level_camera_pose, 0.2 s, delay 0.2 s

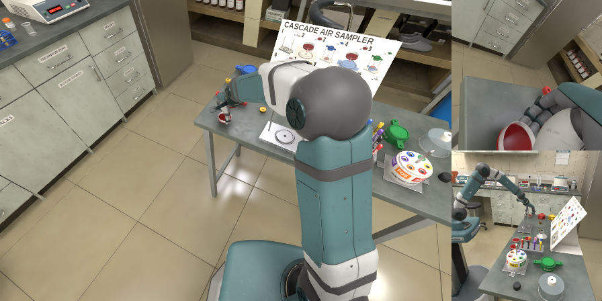R -6 586 595, 0 100 0, -31 0 95, 49, tips 15 9 124, 21 73 125, 4 72 126. Base. Head 12 54. Camera 1419, 0 81 58, 100 0 0
R499646399500600500469500595049t500500500i500500500m500500500 B500500500 E500500

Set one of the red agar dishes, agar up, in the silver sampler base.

R505645381500600500469500595034t500508500i500495499m500497499
